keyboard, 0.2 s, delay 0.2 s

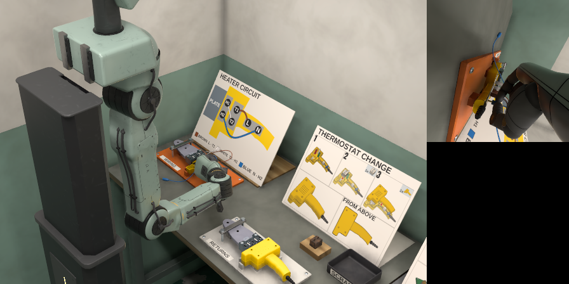R 10 1329 1858, 45 36 82, -87 -4 49, 0, tips 23 45 129, 25 66 131, 9 54 76, -14 52 67. Camera 1396, 0 55 84, 100 1 0

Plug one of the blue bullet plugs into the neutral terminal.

> d1 f1 w1 thumb 0 2 -2 index 0 -1 -1
